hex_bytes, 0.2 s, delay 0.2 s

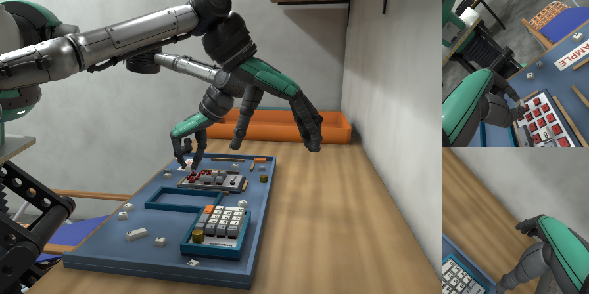R 81 152 580, 0 100 0, 100 0 5, 96, tips 15 -12 123, 21 106 124, 4 106 125, -13 107 122, -28 104 102. L -77 281 868, 0 100 0, 98 0 -20, 2, tips 15 -36 124, 16 -60 125, 6 -46 63, -10 -42 56, -22 -42 51. Base. Camera 347, 0 27 96, 100 1 0

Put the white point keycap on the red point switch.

80080080080080080000080080080080080080080080080080080080080080080080081085D8008017C6FFE800800800800800800800800800800800800800800800800800800
